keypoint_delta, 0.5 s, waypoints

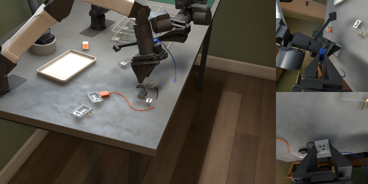R 56 728 1205, 28 93 -24, 48 8 88, 39. L 86 618 1292, -50 25 -83, 15 97 20, 12. Camera 746, 3 55 84, 100 -5 0

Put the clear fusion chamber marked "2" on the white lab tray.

R495477499504501509495499492 L499501501500489496503508500
